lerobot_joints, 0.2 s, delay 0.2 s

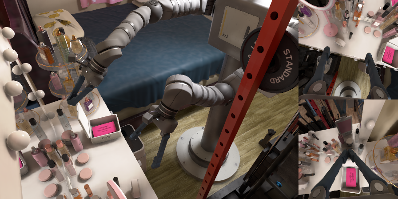R joints 96 7 -106 41 -126 59 38, 882 -122 231, 72 -8 -69, -11 -99 0, 0. L joints 50 -13 8 80 25 -118 35, 746 186 163, 53 0 -85, 0 -100 0, 124. Camera 946 525 787, -40 -60 -69, -83 56 -1
{"right_j1.pos": 95.7, "right_j2.pos": 6.9, "right_j3.pos": -106.4, "right_j4.pos": 41.2, "right_j5.pos": -126.4, "right_j6.pos": 59.4, "right_j7.pos": 38.0, "right_grip.pos": 0, "left_j1.pos": 49.7, "left_j2.pos": -13.0, "left_j3.pos": 7.8, "left_j4.pos": 79.8, "left_j5.pos": 24.9, "left_j6.pos": -118.0, "left_j7.pos": 34.6, "left_grip.pos": 100}

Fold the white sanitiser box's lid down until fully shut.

{"right_j1.pos": 94.0, "right_j2.pos": 3.9, "right_j3.pos": -105.2, "right_j4.pos": 33.7, "right_j5.pos": -124.7, "right_j6.pos": 57.6, "right_j7.pos": 34.0, "right_grip.pos": 0, "left_j1.pos": 49.8, "left_j2.pos": -12.9, "left_j3.pos": 7.9, "left_j4.pos": 79.8, "left_j5.pos": 25.0, "left_j6.pos": -118.0, "left_j7.pos": 34.5, "left_grip.pos": 100}
